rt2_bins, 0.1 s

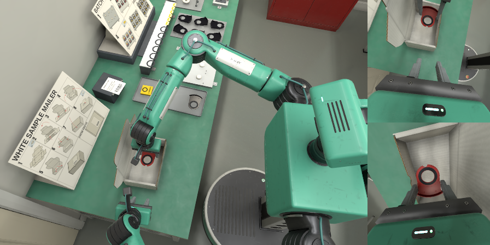R 594 -73 105, 0 0 -100, 100 -5 0, 62. L 580 141 179, -2 -56 -83, -100 3 1, 39. Base. Camera 426 306 1143, 3 -47 -88, -99 -11 2

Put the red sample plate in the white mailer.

0 130 138 119 128 129 129 120 128 128 128 128 128 128 164 128 128 128
